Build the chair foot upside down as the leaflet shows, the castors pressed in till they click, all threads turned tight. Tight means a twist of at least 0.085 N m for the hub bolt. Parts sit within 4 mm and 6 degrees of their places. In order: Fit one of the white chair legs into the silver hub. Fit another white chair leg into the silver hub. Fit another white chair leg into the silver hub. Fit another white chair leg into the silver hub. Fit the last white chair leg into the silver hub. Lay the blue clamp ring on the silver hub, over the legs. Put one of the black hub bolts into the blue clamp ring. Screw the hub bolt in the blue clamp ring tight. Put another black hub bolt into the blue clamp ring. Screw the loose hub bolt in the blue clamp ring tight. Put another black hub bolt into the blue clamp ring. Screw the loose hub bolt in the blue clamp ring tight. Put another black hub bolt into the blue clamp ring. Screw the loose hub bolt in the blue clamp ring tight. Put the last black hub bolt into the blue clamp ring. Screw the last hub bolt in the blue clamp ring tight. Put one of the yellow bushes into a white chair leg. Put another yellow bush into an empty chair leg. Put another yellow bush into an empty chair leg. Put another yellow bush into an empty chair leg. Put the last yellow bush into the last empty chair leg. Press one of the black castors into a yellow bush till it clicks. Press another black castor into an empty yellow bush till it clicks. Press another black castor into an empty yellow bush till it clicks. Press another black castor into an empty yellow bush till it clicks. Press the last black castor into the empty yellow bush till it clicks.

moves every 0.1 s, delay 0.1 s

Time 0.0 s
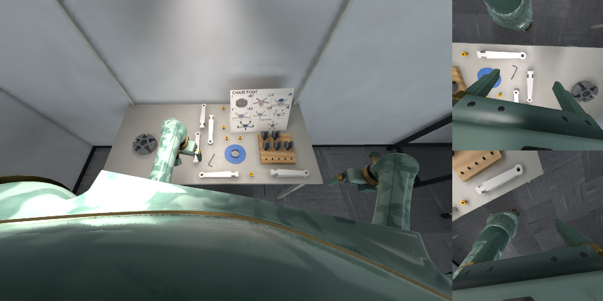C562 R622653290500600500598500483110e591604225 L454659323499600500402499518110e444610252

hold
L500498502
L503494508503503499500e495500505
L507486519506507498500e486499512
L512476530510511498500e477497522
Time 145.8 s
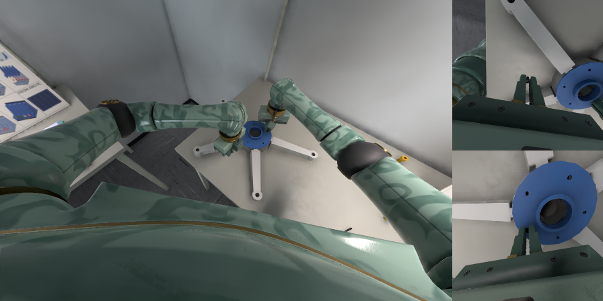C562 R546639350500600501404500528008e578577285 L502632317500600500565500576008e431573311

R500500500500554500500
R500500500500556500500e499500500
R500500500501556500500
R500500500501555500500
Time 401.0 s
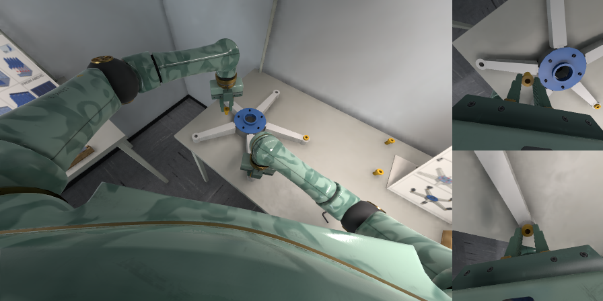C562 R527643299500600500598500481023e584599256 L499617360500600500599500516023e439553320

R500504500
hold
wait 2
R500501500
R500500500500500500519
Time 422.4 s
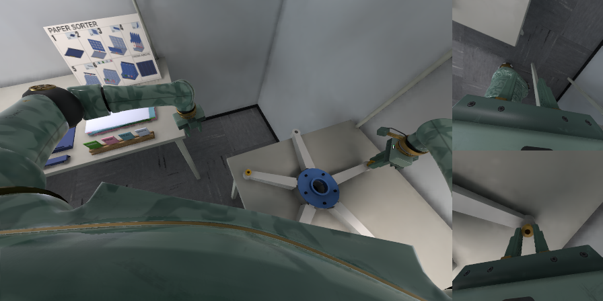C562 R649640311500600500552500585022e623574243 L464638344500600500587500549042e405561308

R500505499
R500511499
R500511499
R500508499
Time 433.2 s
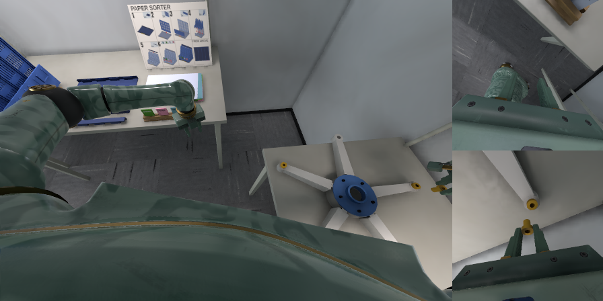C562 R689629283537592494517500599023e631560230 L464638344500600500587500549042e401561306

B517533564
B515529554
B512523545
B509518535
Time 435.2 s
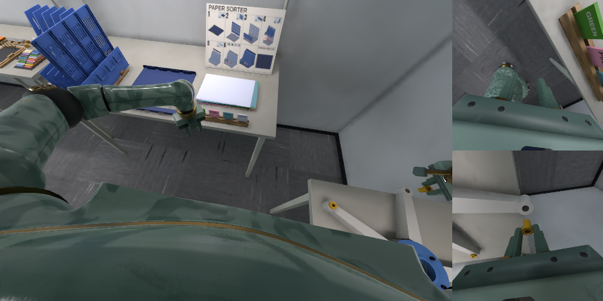C562 R674632284539592500500499600023e635555219 L464638345500600500587500549042e405561308

R470506499499491501500
R485503499
R495501500500499501500
hold
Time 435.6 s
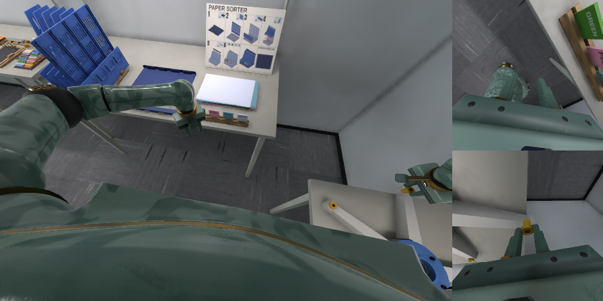C562 R666634284538593503492500600023e635553217 L464638345500600500587500549042e405561308

hold
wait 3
R500499501
hold
hold
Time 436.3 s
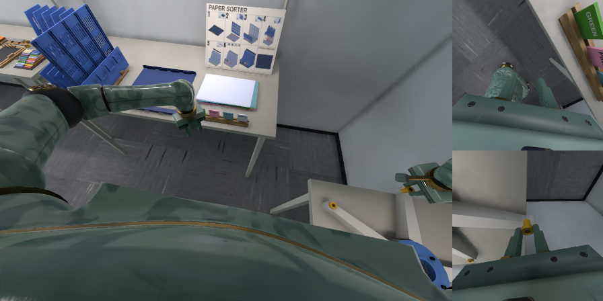C562 R666634284537593503492500600023e635554217 L464638345500600500587500549042e405561308

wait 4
R509501501500499494500
R518503502501499488500
R519503502501500487500
R515503501501500489500
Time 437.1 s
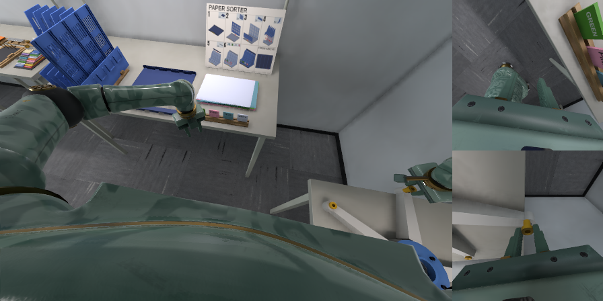C562 R670634284544590503492500600023e635556217 L464638345500600500587500549042e405561308

R510503501500500493500
R506503500500500496500
R502502500
hold
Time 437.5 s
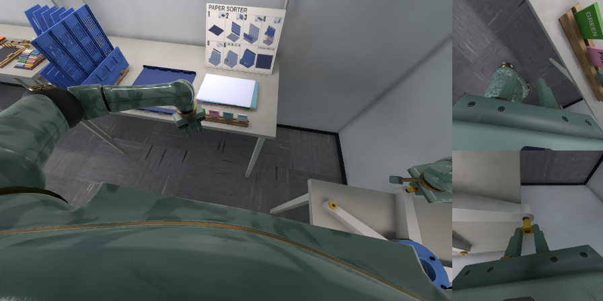C562 R675636285554584504492501600023e633560218 L464638345500600500587500549042e405561308

hold
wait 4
R500501500
R500503500501500500500
R499503499
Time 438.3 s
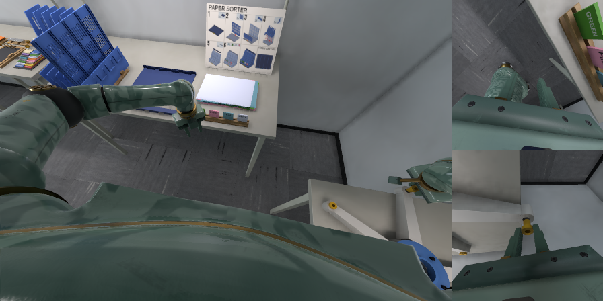C562 R675637285554584504492500600023e633560218 L464638345500600500587500549042e405561308

R498502499
R498501499
R498501500
R500501500499500505500
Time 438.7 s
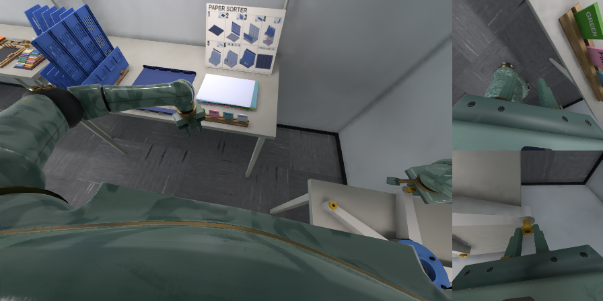C562 R674638285554584504492500600023e633560218 L464638345500600500587500549042e405561308

R502501500499501511500
R503501500499501513500
R503500500500500512500
R502500500500500508500
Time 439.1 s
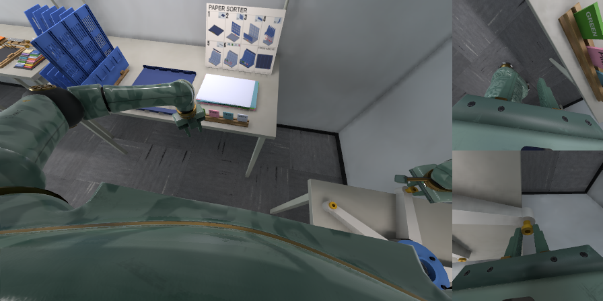C562 R675638285542591503493500600023e633560219 L464638345500600500587500549042e405561308

R502500500500500503500
R501501500
hold
hold
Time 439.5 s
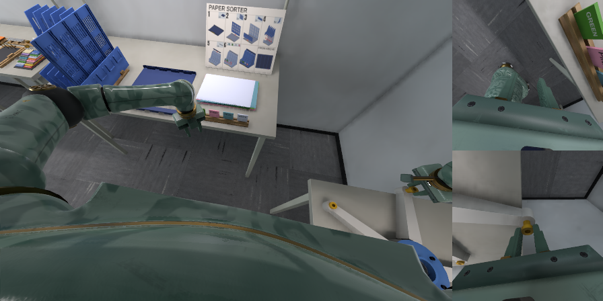C562 R676639285537593503493500600023e633560220 L464638345500600500587500549042e405561308

hold
R500505500
R500511500
R500512500
R500507500
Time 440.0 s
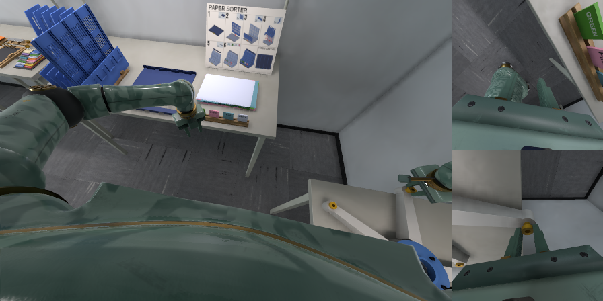C562 R676642285537593503493500600023e632563221 L464638345500600500587500549042e405561308

hold
R500502500
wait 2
R500501500
R500500500500500500519
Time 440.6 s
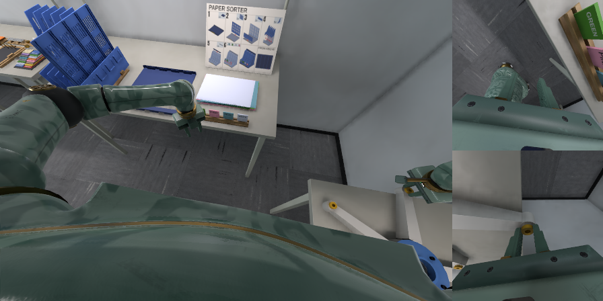C562 R676642285538593503493500600023e632563221 L464638345500600500587500549042e405561308

hold
hold
hold
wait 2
R500488500 L506498501500489500520
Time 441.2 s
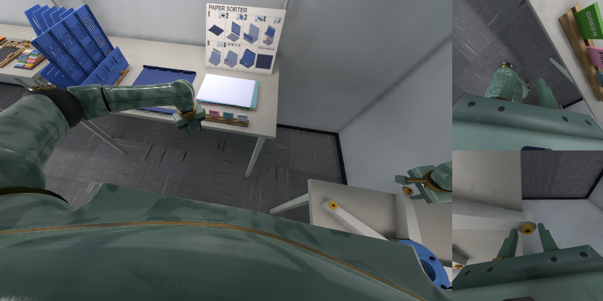C562 R676642285538593502493500600042e632563221 L464638345500600500587500549042e405561308

R500475500 L513496502499476500500
R500466499 L522493502499462500500
R500463499 L527491503499453501500
R500461499 L529490504499447501500
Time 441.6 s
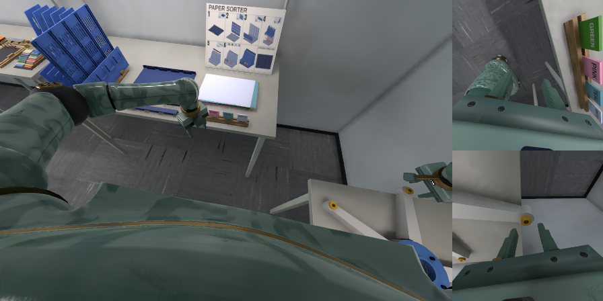C562 R676632285538592503493500600042e635553218 L470636345500600499561500579062e412560312

R499460499 L531490504499445500500
R498461497 L530491503499445501500
R498460497 L530490504499445501500
R497459497 L531490504499444501500
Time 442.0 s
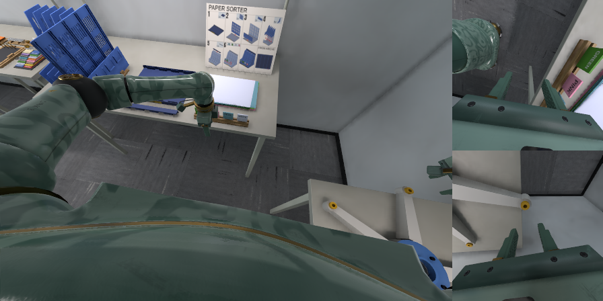C562 R675618285538592503492500600042e638542217 L481633347500600498497502600062e420559315

R495459497 L532490504499444501500
R492460495 L531490504499445501500
R488464493 L530490504499444501500
R476480486 L529490503499446501500
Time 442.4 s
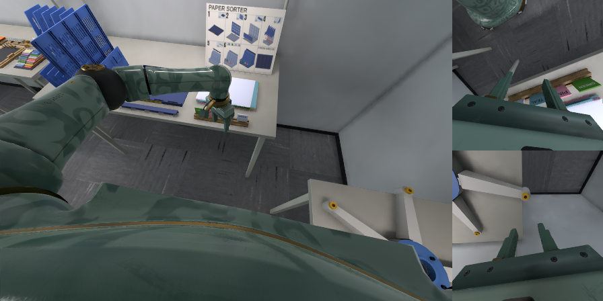C562 R672599283538592503492500600042e637519215 L496628350500600497419502558062e435555319

R465502480 L527492503499451502500
R461526478 L522493503500462501500
R464543480 L514495502500474501500e514492501
R466550482 L507497501500486500500e507494501
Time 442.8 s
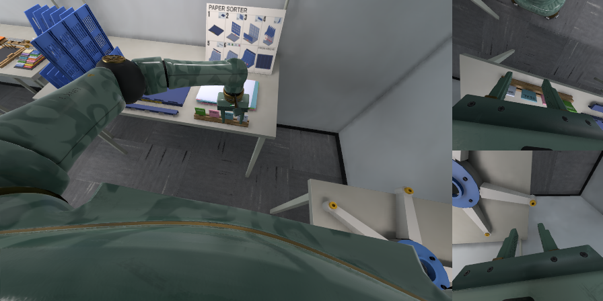C562 R659603276538592503492500600042e636513214 L506625351500600496400500499062e445552321

R470545484
R476534488
R483524491
R491512496
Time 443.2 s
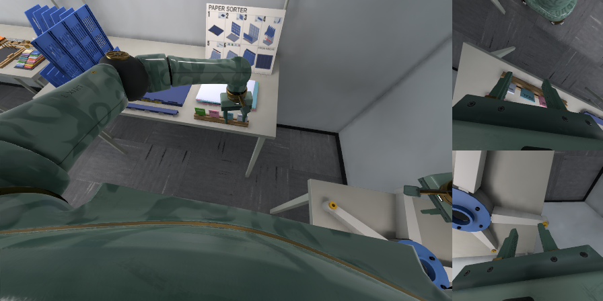C562 R648621270538592503492500600042e638523215 L508625351500600496400500491062e446551321

R497504498
hold
hold
hold
B498498495
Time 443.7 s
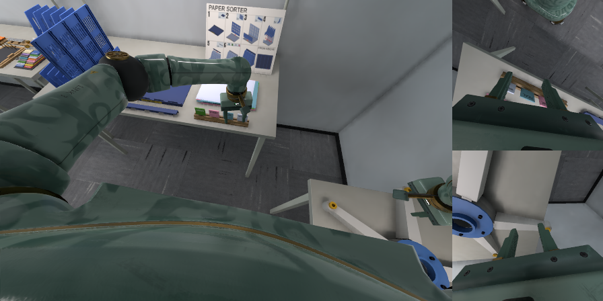C562 R646623269538592503492500600042e638524215 L508625351501600496400500491062e446551321

B493495487
B488492478
B482488468
B478485459
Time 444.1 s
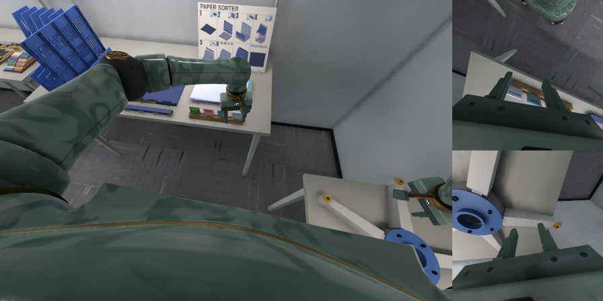C562 R647623269538592503492500600042e638524215 L508625351501600496400500491062e446551320

B473483450
B469481443
B465478436
B462476431
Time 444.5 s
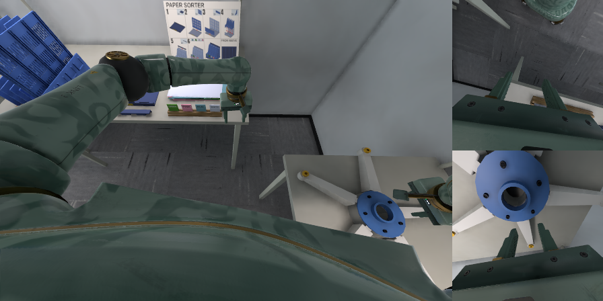C562 R647623269538592503492500600042e637523220 L508625351501600496400500491062e442551321

B460475427
B457473423
B456473422
B455473420
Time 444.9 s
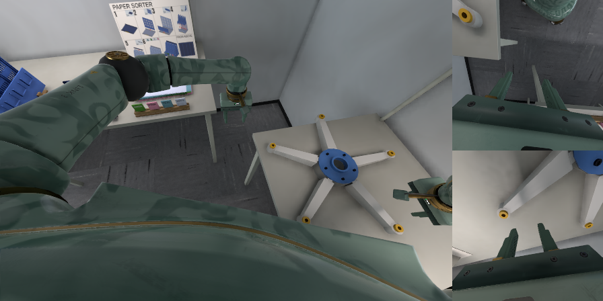C562 R647623269538593503492500600042e636523221 L507625351500600496400500491062e441551321

B457474422
B457473422
B458474425
B461476430
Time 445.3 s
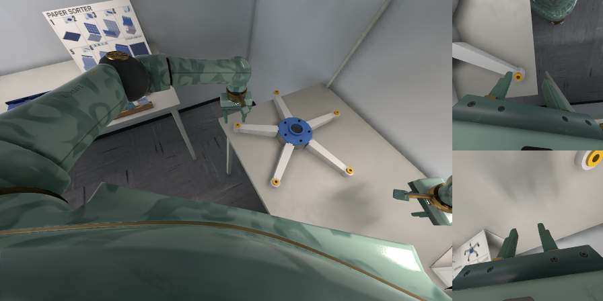C562 R646623269538593503492500600042e636523221 L507625351500600496400500491062e442551321

B464478435
B468480442
B472482449
B477484457
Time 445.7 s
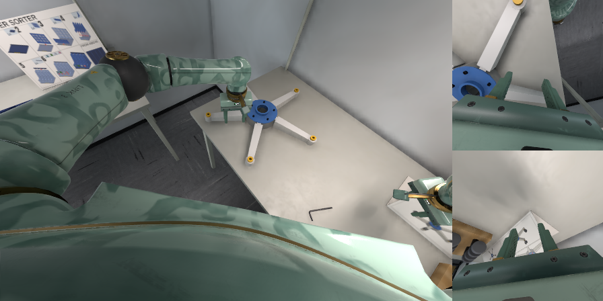C562 R646623269538593503492500600042e637523215 L507625352500600496400500491062e445551321

B481487465
B486491475
B492494485
B497497493
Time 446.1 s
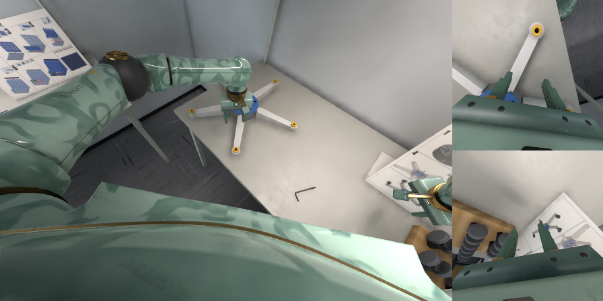C562 R646623269538593503492500600042e637523217 L507625352500600497400500491062e445551321

B499496493
B500491486
B500484476
B499478466
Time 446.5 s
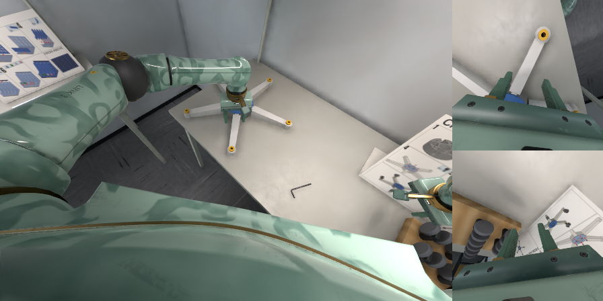C562 R647622269538592503492500600042e638524215 L508625351501600496400501491062e446551320

B498472458
B498467449
B498462441
B497457434
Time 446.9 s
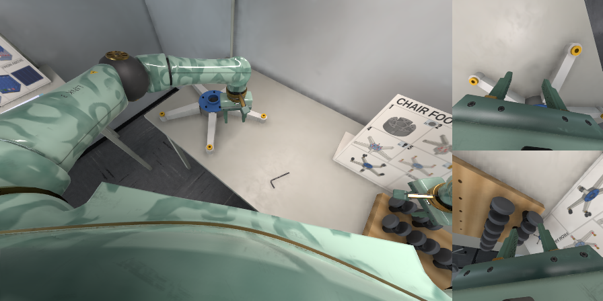C562 R647623269538592503492500600042e638524215 L508625351501600496400500491062e446551320

B496453429
B495451424
B495449421
B496448421
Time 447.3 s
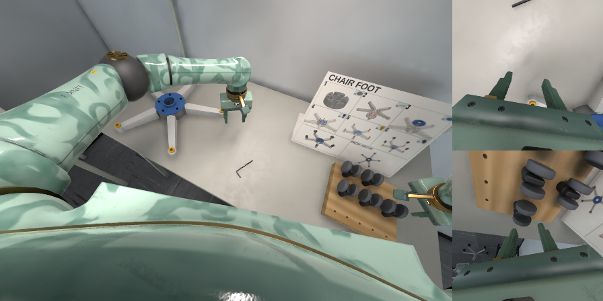C562 R646623269538593503492500600042e635523219 L507625351500600496400500491062e440551319

B496448421
B495449422
B495450423
B496451425
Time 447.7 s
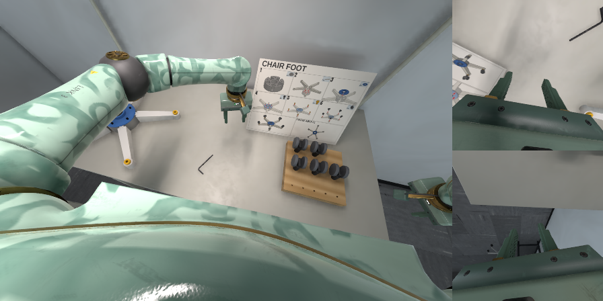C562 R647623269538593503492500600042e635523219 L507625351500600496400500491062e440551319

B496455432
B497459437
B497464445
B498469453
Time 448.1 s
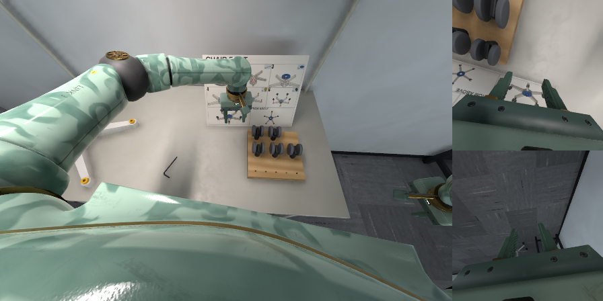C562 R646623269538593503492500600042e637523215 L507625351500600496400500491062e445551321

B499474460
B499480470
B499487480
B500494490
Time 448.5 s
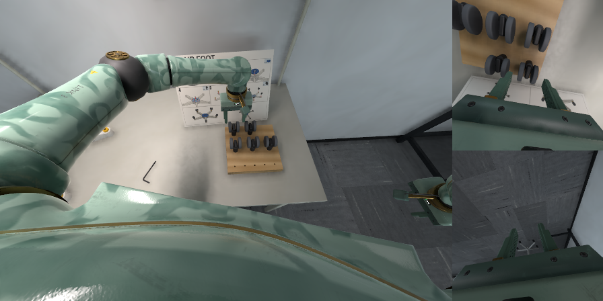C562 R646623269538593503492500600042e636523216 L507625351500600496400500491062e444551320

hold
hold
hold
hold
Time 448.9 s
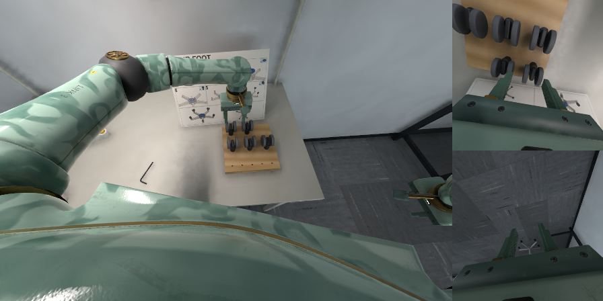C562 R647623269538592503492500600042e638523215 L507625351500600496400500491062e446551320

hold
hold
L496500504
L494499507
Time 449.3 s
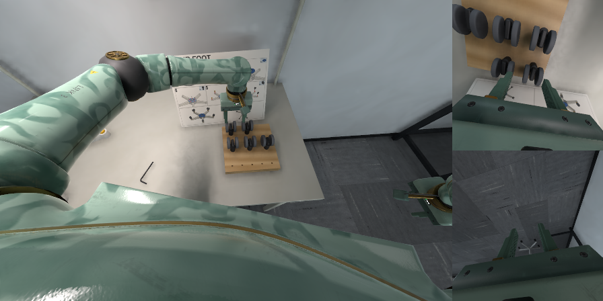C562 R647623269538592503492500600042e638523215 L507625352500600496400500491062e445551321

L495499505
hold
hold
hold
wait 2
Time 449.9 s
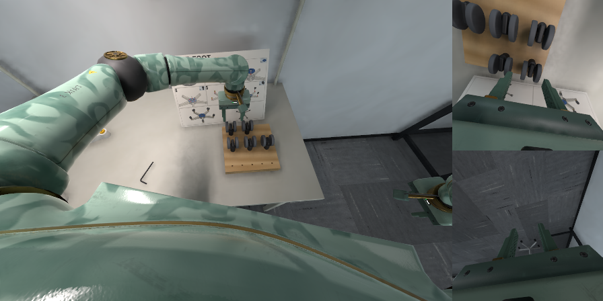C562 R646623269538593503492500600042e638524215 L506625353500600496400500491062e445551321

L501500500
hold
hold
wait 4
L496509496500499500500
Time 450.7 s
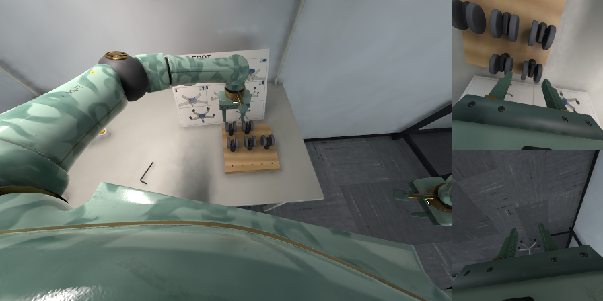C562 R646623269538593503492500600042e638524215 L506625353500600496400500491062e445551321

L492519492501499501500
L493525492
L497524496
L499523499
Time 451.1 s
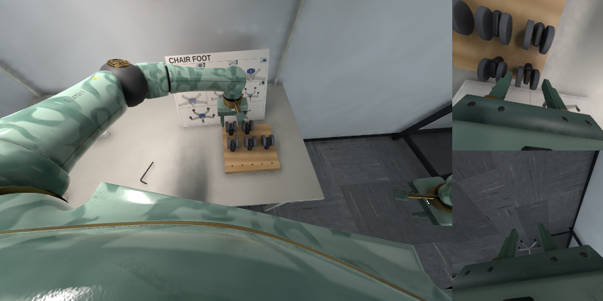C562 R647623269538592503492500600042e638524215 L504633351499600497400499491062e444554320

L500520499500500500500
L500511500
hold
L500499500
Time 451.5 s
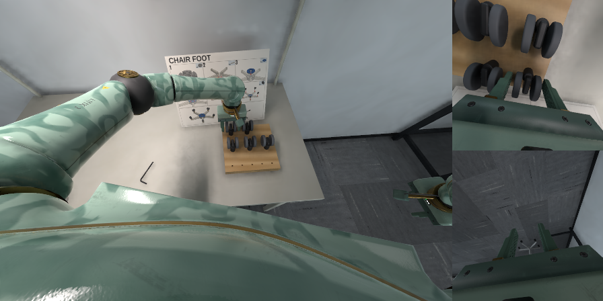C562 R646623269538592503492500600042e638524215 L504640351499600497400499490062e446559318

L500500500500500500460
L500500500500500500460
L500499500500500500460
L500499499500500500490
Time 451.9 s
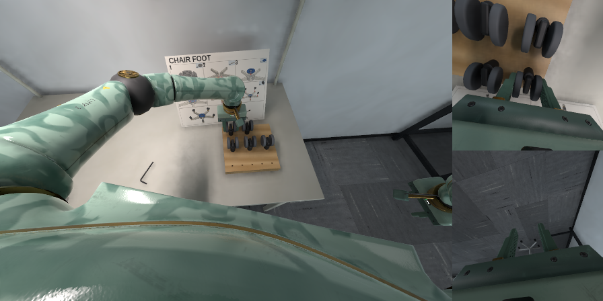C562 R646623269538593503492500600042e638523215 L504640351499600497400499490046e446559318

L500499499500500500490
L500500499500500500490
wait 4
L500487500
L498475500
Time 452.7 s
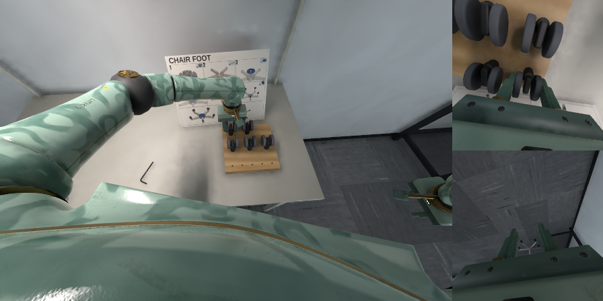C562 R646623269538593503492500600042e638524215 L504639351499600497400499490046e446559318

L489469500500502500500
L479473500500505500500
L466481501500508500500
L454488502499511500500
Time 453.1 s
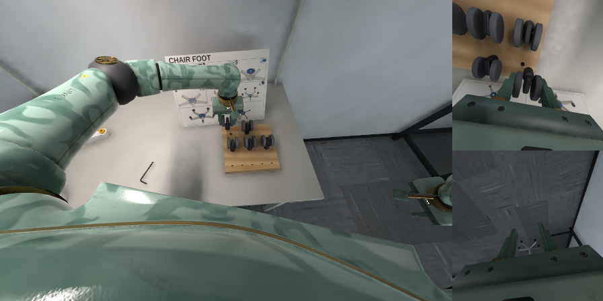C562 R646623269538593503492500600042e637524215 L496627351499600498400499497046e434552320

L444494503499514499500
L437497503500515499500
L435500502500516500500
L434501502500516500500
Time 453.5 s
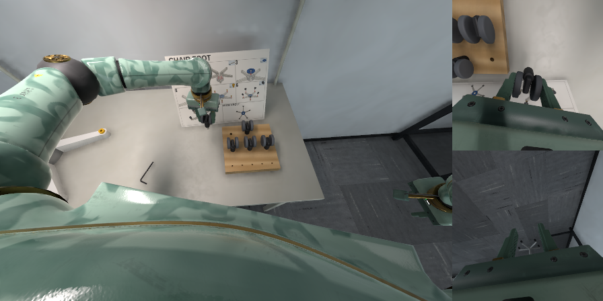C562 R647623269538593503492500600042e638523215 L475626352500600498401501515046e418551317

L434502503500516500500
L435502503501516500500e459494478
L434502503501516500500
L435501503500516500500
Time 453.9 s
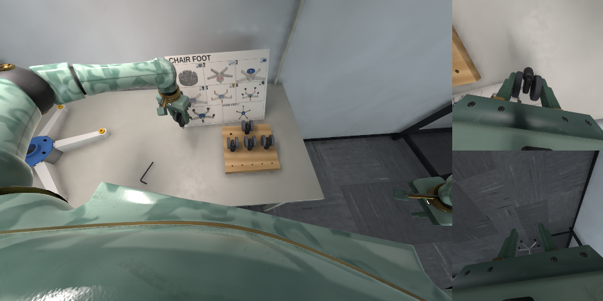C562 R647623269538593503492500600042e638524215 L444627353500600499409501541046e395549305

L435501503500515500500
L435501503501516500500
L435501503501516500500
L435501502501516501500
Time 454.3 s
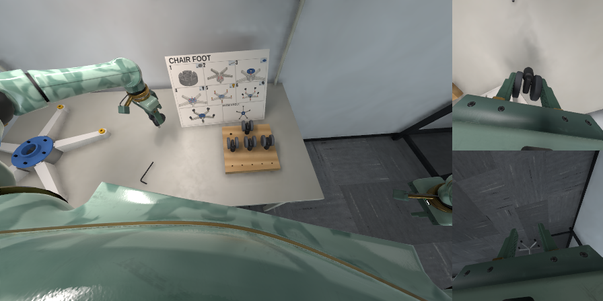C562 R647623269538593503492500600042e638524215 L420627353501600499419501558046e386548297

L435501503501516501500
L435501503501516500500
L435501503501516500500
L436501502501516500500
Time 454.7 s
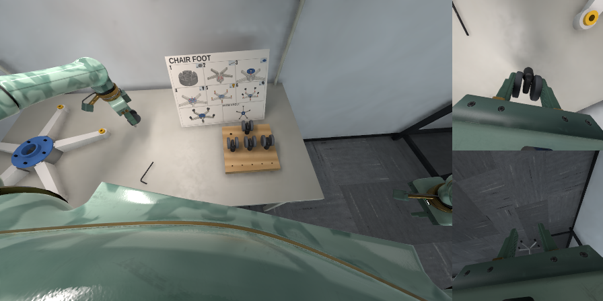C562 R647623269538593503492500600042e638524215 L393628354501600499434501575046e379547289

L439501502501515501500
L443500503501514501500
L456501502501511501500
L470501501500508501500
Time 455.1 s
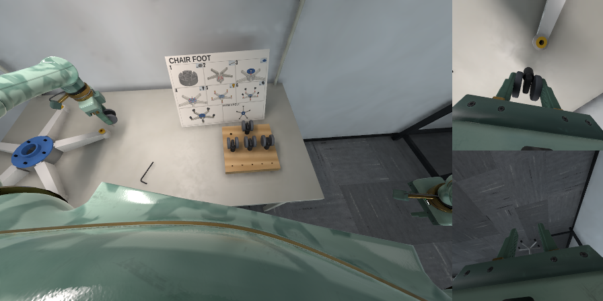C562 R647623269538592503492500600042e638524215 L368628355501600500451501587046e378548287

L487500501500504501500
hold
L500499500
hold
